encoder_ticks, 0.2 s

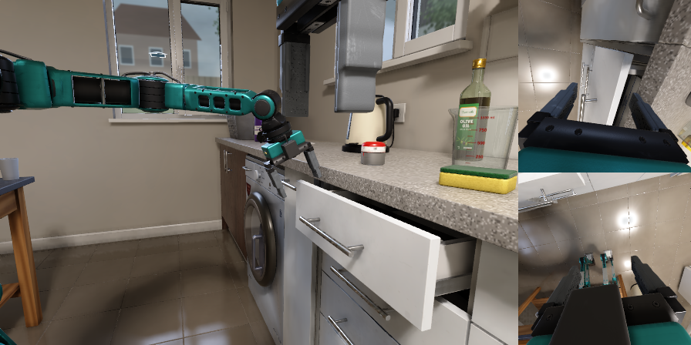R joints 115 34 -99 86 -69 97 -128, 483 -159 278, 0 0 -100, 0 -100 0, 94. L joints 92 35 -99 69 79 -63 -51, 652 237 116, 42 1 -91, 91 0 42, 94. Torso joints 125. Camera 356 -390 257, 29 94 -17, 96 -29 -1
3362,2430,924,3026,1260,3152,592,94,3092,2442,925,2830,2943,1328,1463,94,125

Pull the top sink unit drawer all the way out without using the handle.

3361,2431,924,3028,1259,3151,593,94,3069,2413,908,2775,2951,1366,1444,94,126
